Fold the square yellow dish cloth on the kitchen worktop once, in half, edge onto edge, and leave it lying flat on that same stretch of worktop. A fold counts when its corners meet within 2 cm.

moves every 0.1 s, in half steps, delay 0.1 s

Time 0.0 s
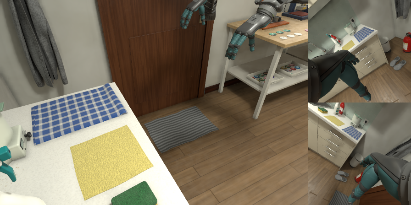C537 R552577528500600500409500460096t515488623i521606624m504606625r487607622e589584610 L584578437500600500591500542096t515512623i521394624m504394625r487393622e694535466

hold
B502500501
B506500505
B513500511
B521500517
B528500522
B535500527
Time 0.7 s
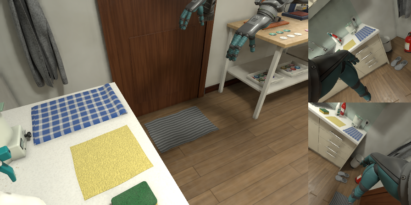C537 R549577524500600500410500456096t515488623i521606624m504606625r487607622e580584605 L583578434500600500589500545096t515512623i521394624m504394625r487393622e691535467

B541499532
B547498537
B553496541
B558494544
B562492548
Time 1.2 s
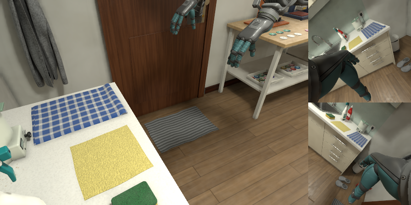C537 R532577503500600500417500444096t515488623i521606624m504606625r487607622e553584590 L579578419500600500582500558096t515512623i521394624m504394625r487393622e682535468

B566489551
B569486553
B572483555
B573479556
B573476557
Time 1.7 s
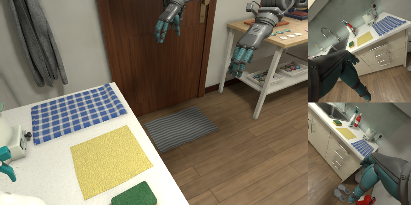C537 R511577478500600500429500429096t515488623i521606624m504606625r487607622e515584567 L573578404500600500569500572096t515512623i521394624m504394625r487393622e665535472

B572474557
B570471557
B567468556
B564467555
B560466553
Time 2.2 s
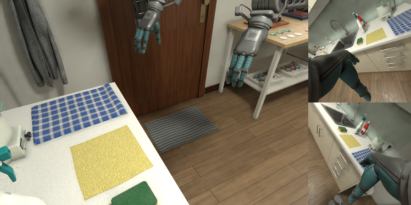C537 R489577454500600500445500417096t515488623i521606624m504606625r487607622e476584542 L565578395500600500553500585096t515512623i521394624m504394625r487393622e642535479

B555466550
B550466547
B544467543
B539469539
B534473535
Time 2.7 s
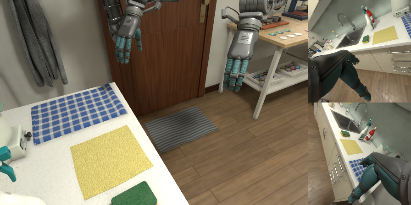C537 R474577437500600500459500409096t515488623i521606624m504606625r487607622e447584522 L558578391500600500539500592096t515512623i521394624m504394625r487393622e621535486

B528476530
B522479525
B517483520
B509491515
B502498509
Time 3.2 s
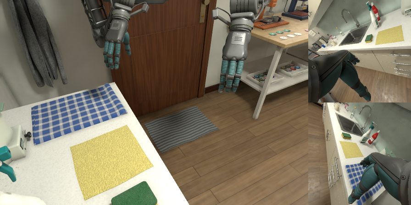C537 R468577429500600500467500406096t515488623i521606624m504606625r487607622e433584512 L555578390500600500531500595096t515512623i521394624m504394625r487393622e610535491

hold
hold
hold
hold
hold
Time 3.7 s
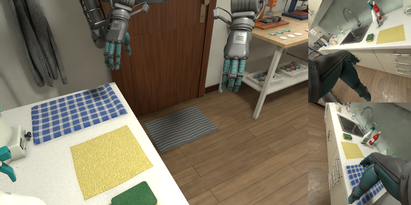C537 R469577430500600500468500405096t515488623i521606624m504606625r487607622e434584511 L557578391500600500530500595096t515512623i521394624m504394625r487393622e610535492

hold
hold
R497506486500504500500t500506501i500494501m500493500r500493500e489500482 L484510489500506500500t500494501i500506501m500507500r500507500e499512480
R493512472500508500500t500512501i500488501m500488500r500488500e477500463 L465520475500514500500t500489501i500512501m500512500r500512500e498518456
R486518451500514500500i500486501m500488500r500488500e466498445 L438530456500524500500t500488501i500514501m500512500r500512500e505502420
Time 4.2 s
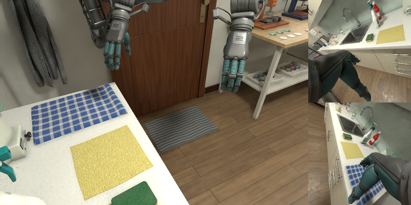C537 R469578428500600500466500406096t515491624i521602625m504603625r488603622e431584508 L555580390500600501533499594096t515509624i521398625m504397625r488397622e610537488

R482524441500518500500t500513500i500488500m500488500r500488500e464492437 L422538445500530500500t500487500i500512500m500512500r500512500
R482526437500520500500t500512500i500489500m500488500r500488500e464490437 L422540445500530500500t500488500i500511500m500512500r500512500
R484522441500518500500t500513500i500489500m500488500r500488500e468488441 L426536447500528500500t500488500i500511500m500512500r500512500
R488518452500514500500t500513500i500489500m500488500r500488500e474488449 L435530458500524502500t500487500i500511500m500512500r500512500e498434390
R489514464500512500500t500512500i500489500m500488500r500488500e479490463 L453520464498518502500t500489500i500511500m500512500r500512500e491454420
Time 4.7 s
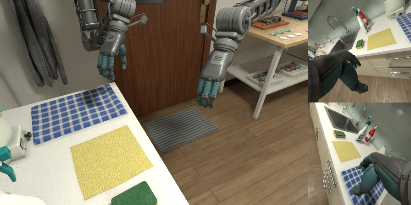C537 R465584414500600500452500412057t515511624i521582626m504583625r488583622e423581493 L536589377501600501555499583058t515490624i521418626m504417625r488416622e612525458

R491512472500510500500t500510500i500488500m500488500r500488500e485490471 L465516473498512502500t500490500i500512500m500512500r500512500e484502453
R493512476500508500500t500509500i500494500m500489500r500493500e487490476 L467514475500510500500t500491500i500505500m500511500r500510500e477550475
R493512474500508498500t500504500i500494500m500495500r500495500e487490474 L463516475500512500500t500492500i500506500m500505500r500505500e467580485
R489516464500512498500t500502500m500497500r500496500e483486465 L449518464500516500500t500497500m500503500r500503500e449604480
R486520447500516500500i500499500r500497500e478478451 L432526451500522500500i500501500e427608461
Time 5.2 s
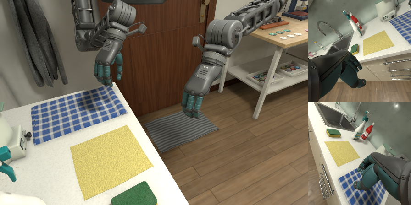C537 R463588405500600500444500417030t515524624i521569626m504569625r488570622e419578485 L525594369500600501566499575029t515475624i521431626m504432625r488431622e604537450

R482524435500518500500t500506499i500496499m500497499e476470441 L412526439500526502500t500495499i500504499m500503499
R480526431500520500500t500501500i500499500m500499500e476464439 L406524435498526502500t500499500i500502500m500501500
R482528433500522500500t500506499i500495499m500498499e480462439 L408522435498524500500t500495499i500505499m500501499
R482526433500522500500t500499500i500501500m500501500e486460441 L408520437498522500500t500501500i500499500m500499500
R482526433498520500500e490456444 L406516435500520500500
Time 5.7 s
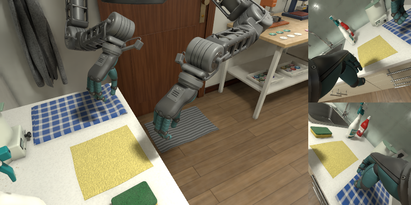C537 R459594390500600501431500427023t515527624i521565625m504566625r488568622e414569470 L504600354500600500580500560023t515472624i521435625m504433625r488432622e580555434

R482526433498520500500t500498501e494452446 L406512433500520500500
R482526433500520498500e500450446 L408510435498518500500
R482526433500520498500e508448446 L408508435498516500500
R484522441500518500500e510450454 L420504443498514500500
R488516456498514500500e511458464 L436502454498510500500
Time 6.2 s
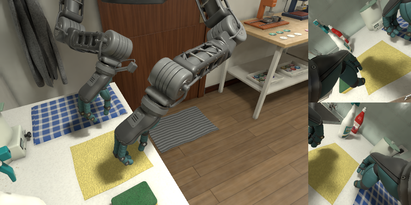C537 R454601371500600501418500442026t515526625i521567625m504567625r488568622e415556456 L478603336500600500589500545026t515474624i521432625m504433625r488432622e552554418

R493510474498508500500e507472478 L465502473500506500500
R498506490500504500500e502486490 L486502490
Re500498498
hold
hold
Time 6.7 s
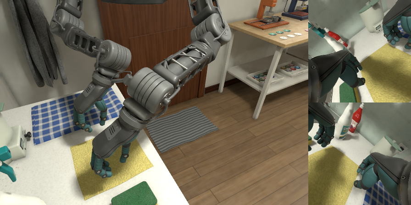C537 R453603368500600500416500446026t515526625i521567625m504567625r488568622e416553453 L473603333500600500591500542026t515474624i521432625m504433625r488432622e546552415

R500508500 L500508500
R500520500e496494496 L500520502
R502538500e494488492 L500538504
R502550498e498484490 L498552504
R502552500e504486490 L498552504
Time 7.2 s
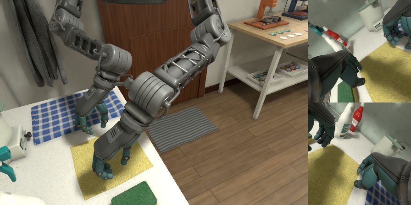C537 R453608368499600500416500445026t515526625i521567625m504567625r488568622e416551452 L473608333500600500591500542026t515474624i521432625m504433625r488432622e544554416

R502542500e504488492 L498542504
R500530500e502490494 L500528500
R500518498e500490494 L502520500
R500510500 L500510500
hold
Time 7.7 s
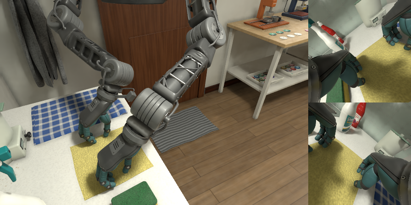C537 R453616367500600500416500445026t514526625i521567625m504567625r488568622e417548450 L473617334500600500591500542026t515474624i521432625m504433625r488432622e542555417

R498506504500502500500
Lt500497500i500501500r500505500
R500506502 Lt501493499i500504500m500501500
Rt502501500 L500502500t501492498i500504499
L500504500t500495499m500502500r500503500
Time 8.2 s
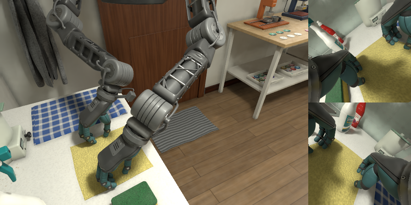C537 R453616367500600500416500446026t514526625i521567625m504567625r488568622e417548450 L473617334500600500591500542019t516468623i521435625m504433625r488436622e542555417

Ri500500501 Lt500499500
Lt499507502i500496501m500498501r500495500
Rt503501500
hold
L502504502t500504501m500497501
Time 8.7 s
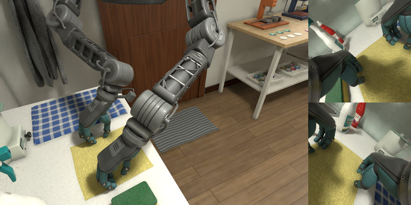C537 R453616367500600500416500446025t516527624i521566626m504567625r488568622e417548450 L473617333500600500591500542022t515471624i521434625m504434625r488432622e542555417

R500508504t500505500i500494500m500496501r500495500 Lt500497501i500503501m500503501r500505500
Rt499505500 L502506502t500496500m500504500
Rt499505500i500493500m500495500r500495500e498496498 L502508502500500500500t500495500i500504500m500505500r500505500
Rt499505500i500493500m500494500r500495500 Lt500494500i500507500m500505500r500505500
Rt499505500i500493500m500495500r500495500 Lm500505500r500505500
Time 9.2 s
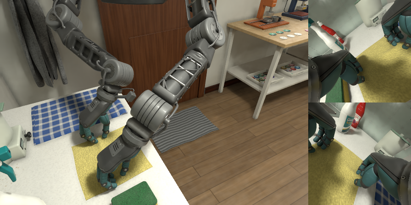C537 R453616367500600499416499446015t515531625i521560626m504562625r488562622e417547449 L473617333500600500591500542013t515466625i521439626m504439625r488438622e542555417

Rt500506500i500493500m500495500r500495500 Lt500495500i500506500m500505500r500505500
Rt500506500i500492499m500494500r500494500 Lt500495500i500507500m500505500r500505500
Rt500506500i500492499m500495500r500495500 Lt500494500i500506500m500505500r500505500
Rt500506500i500492498m500494500r500494500 Lt500494500i500507500m500505500r500505500
Rt500507499m500494499r500494500 Lt500493499i500508498m500505500r500506500
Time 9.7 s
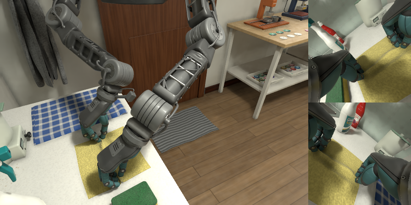C537 R454616367500600499416500446000t515537626i521551626m504553626r488553622e417547449 L473617333500600500591501542000t515461626i521446627m504445626r488447622e542555417

Rt500504499m500494499r500494500 Lt500497499i500504499m500506499r500506500
Rt500503499m500494500r500495500 Lm500507499r500506500
Rt500508498m500498499 Lt500494498i499505498m500502499
R500510506t501514496i499494498m500498498 Lt500489497i499507498m500502499
Rt501518494i499492497m500497497 Lt501485495i499510496m500503497
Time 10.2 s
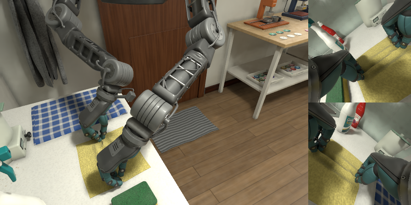C537 R454616367500600500416500446000t515538625i521548625m504551626r487547622e417547449 L473617333500600500591500542000t515462626i521447626m504448626r487453622e542555417

Lt501483494i499511496
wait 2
R498500506 L502500504
R498490506e490488494 L502490504
R498480504m501496498e484482491 L500482504
R498476500e486482492 L500476500
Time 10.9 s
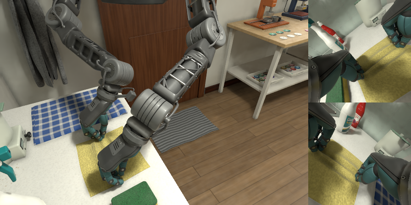C537 R453615368500600500416500446000t514541625i521548625m503551625r487547622e415545448 L473616334500600500591500542000t516461625i522447626m504448625r487453622e543555417

R500484498
R500494500 L502494500
hold
hold
R500494500
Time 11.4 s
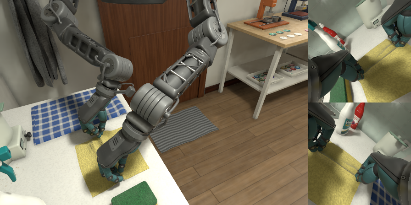C537 R453612368500600500416500446000t514541625i521548625m504551625r487547622e414544448 L473613334500600500591500542000t516461625i522447626m504448625r487453622e544555416

R500488500t502507497i500499499m500501499r500505500
R498486498t501496499i500509501m500509500r500509500
R498490498t501488500i501514500m500512500r499520502
Rt501487500i500515501m500513500r500514500
Rt501491500i500513500m500508500r500510499
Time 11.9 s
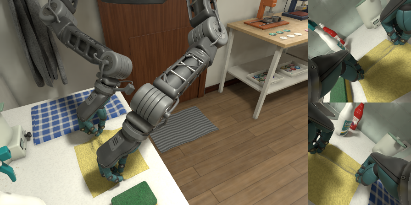C537 R453609367500600500416500446013t515532624i522558626m504562625r487563623e413544447 L473613334500600500591500542000t515461625i522447626m504448625r487453622e544555416

Rt500496500i499507499
hold
hold
hold
R502510498
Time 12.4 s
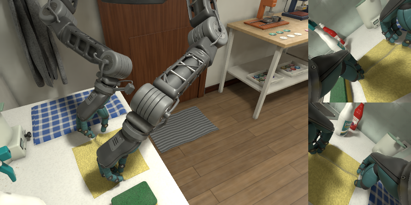C537 R453610367500600500416500446022t515528624i521565625m504566625r487566621e413544447 L473613334500600500591500542000t515461625i522447626m504448625r487453622e544555416

R504520498
R504528498
R502530498
R500524498
R500516500
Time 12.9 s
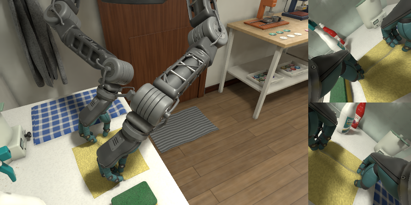C537 R454616367500600500416500446022t515528624i521565625m504566625r487566621e417545448 L473613334500600500591500542000t515461625i522447626m504448625r487453622e544555416

R500508500
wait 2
Rt501505500i501497500m500496500r500495500
R500506502
Rm500496500
Rt500504500i500497500m500496500r500495500
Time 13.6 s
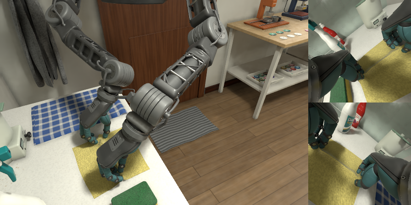C537 R454616367500600500416500446016t515531624i521563625m504562625r487562621e417545448 L473613334500600500591500542000t515461625i522447626m504448625r487453622e544555416

Rt500504500i500497500m500496500r500495500
Rm500496500r500495500
Rt500504500i500497500m500496500r500495500
Rt501504500i500497500m500496500r500495500
Rt501504500i500497500m500496500r500495500
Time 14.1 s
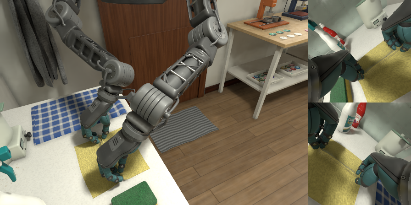C537 R454616367500600500416500446006t514536624i521558625m504556625r487554622e417545448 L473613334500600500591500542000t515461625i522447626m504448625r487453622e544555416

Rt501504500i500497500m500496500r500495500
Rt500504500i500497500m500495500r500495500
Rt500504500i500496500m500495500r500496500
R496508502t500505500i500496500m500495500
Rt500501499i500495500m500494499
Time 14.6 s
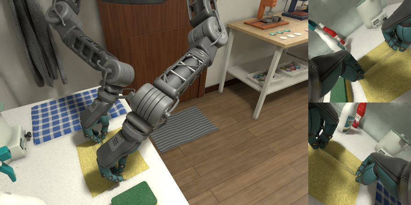C537 R454616367500600500416500446000t515538625i522555626m503551626r487548622e417545448 L473613334500600500591500542000t515461625i522447626m504448625r487453622e544555416

Ri499494499
Ri499493499m501498499
Ri500494498
Rt501508498i500497499m501498499
Rt501512497i499495498m500496499
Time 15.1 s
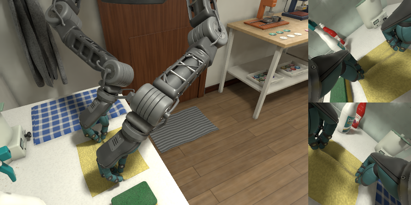C537 R454616366500600500416500446000t515537625i521552626m504550626r487547622e417545448 L473613334500600500591500542000t515461625i522447626m504448625r487453622e544555416

R500508504t501516495i499493497m500495498
R500502504i499493497 L500496500
R498492506 L498488500
R494474504500498500500 L496474498498496502500
R488452496498494502500 L492460492498490504500
R480440487498490504500e460474489 L492452490498486506500
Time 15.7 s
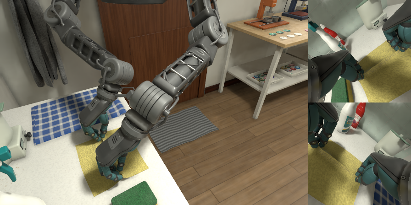C537 R453613367500600500417500445000t515539625i521553626m503549626r487547622e413545448 L473610333499600499590501544000t516461625i522447626m504448625r487453622e545554416

R473436479496486506500 L490450490496484506500
R465436473496482506500 L490450490496484506500
R465438473496480506500t501513496 L490450490496484506500
R469444473496482506500 L490454490498486506500
R477456479496486504500 L492464492498490504500
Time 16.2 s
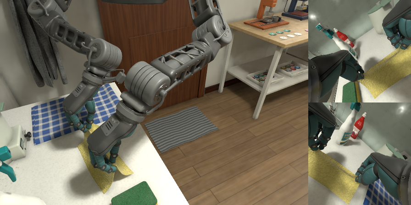C537 R445596361495600496425494434000t515539625i521553626m503549626r487547622e403537445 L470597330494600496583507556000t516461625i522447626m503448625r487453622e547554416

R484472487498492502500 L496478496498494502500
R492488496
L500498500
hold
hold
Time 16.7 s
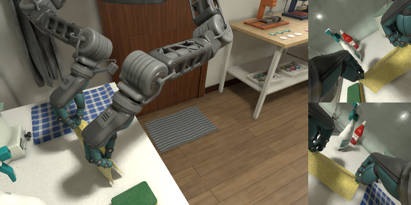C537 R443592359494600494429492430000t515539625i521553626m503549626r487547622e400536445 L469593330493600495580509559000t516461625i522447626m503448625r487453622e547553416

hold
hold
hold
hold
hold
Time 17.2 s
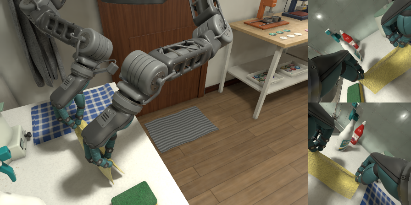C537 R443592359494600494429492430000t515539625i521553626m503549626r487547622e400536445 L469593330493600495580509559000t516461625i522447626m503448625r487453622e547553416

hold
R510508508498500504500 L510508508498500504500
R519518517494500506500 L519518517496500508500
R535530529490500510500e516514503 L535532529494500510500
R543538538488500512500e522518503 L543540536492500514500
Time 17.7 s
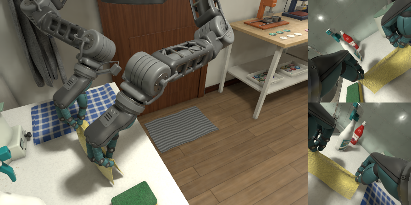C537 R445594361491599491429488431000t515539625i521553626m503549626r487547622e402538446 L471595332490599493580513559000t516461625i522447626m504448625r487453622e553557420

R547542540488500514500e530522505 L547544540489500516500
R549544542488500514500e536528509 L549544540489500516500
R547542540488500514500e541540516 L547542542490500514500
R547544540488500514500e545548522 L547542540490500514500
R547544542488500514500e549552528 L547542540489500516500
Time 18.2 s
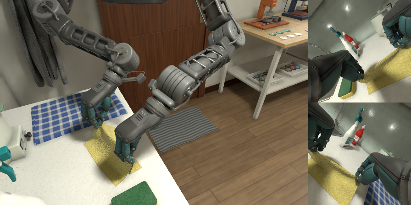C537 R457604370480596480431472433000t515539625i521553626m503549626r487547622e411546449 L483605341478596483577528557000t516461625i522447626m504448625r487453622e569564435

R545542540488500514500e551552534 L547542538489500516500
R537534531490500512500e545546534 L537534531490500512500
R527526523494500508500e535536527 L527526523494500508500
R514512510496500504500e519520517 L514512510
R504504502 L504504502500500502500
